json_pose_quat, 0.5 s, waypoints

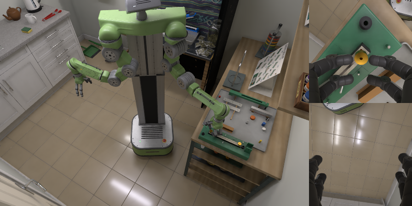R 22 -514 143, 0 0 -100, 95 -31 0, 126, tips 18 -74 147, 18 74 147, -18 74 147, -18 -74 147. L 416 459 80, 0 0 -100, -98 -19 0, 23, tips 18 20 131, 18 -19 131, -18 -19 130, -18 19 131. Base. Camera 1136 77 1341, -62 -2 -79, 2 100 -4
{"right": {"position": [0.022, -0.514, 0.143], "rotation": [0.000, 0.809, 0.588, 0.001], "gripper": 0.126, "thumb": [0.018, -0.074, 0.147], "index": [0.018, 0.074, 0.147], "middle": [-0.018, 0.074, 0.147], "ring": [-0.018, -0.074, 0.147]}, "left": {"position": [0.416, 0.459, 0.080], "rotation": [0.001, -0.770, 0.638, 0.000], "gripper": 0.023, "thumb": [0.018, 0.020, 0.131], "index": [0.018, -0.019, 0.131], "middle": [-0.018, -0.019, 0.130], "ring": [-0.018, 0.019, 0.131]}, "base": [0.000, 0.000, 0.000]}

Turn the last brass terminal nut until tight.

{"left": {"position": [0.402, 0.447, 0.080], "rotation": [0.001, -0.990, 0.141, 0.000], "thumb": [0.018, 0.019, 0.131], "middle": [-0.018, -0.018, 0.131], "ring": [-0.018, 0.018, 0.131]}}
